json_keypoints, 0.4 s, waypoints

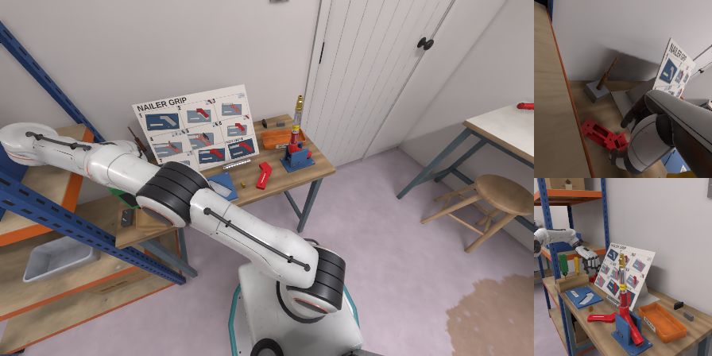R 605 487 64, 0 0 -100, 68 -73 0, 31, tips 22 30 176, 21 103 178, 9 61 106, -14 57 94, -30 56 85. Base. Camera 14 136 615, 59 -18 -78, -29 -96 0
{"arm": {"points": [604.9, 487.1, 184.1, 587.8, 505.8, 64.1, 622.6, 468.4, 64.2], "thumb": [21.5, 29.8, 176.5], "index": [21.4, 103.0, 178.5], "middle": [8.7, 61.4, 105.6], "ring": [-14.4, 56.9, 93.6], "little": [-29.9, 55.6, 84.7]}, "base": [0.0, 0.0, 0.000]}

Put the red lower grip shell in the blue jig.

{"arm": {"points": [605.5, 488.5, 142.6, 588.2, 507.2, 22.5, 623.1, 469.5, 22.6], "thumb": [21.2, 29.7, 176.8], "index": [22.0, 102.6, 178.3], "middle": [8.6, 61.9, 105.8], "ring": [-14.5, 57.0, 94.1], "little": [-29.3, 55.6, 84.7]}, "base": [-0.1, 0.1, 0.000]}
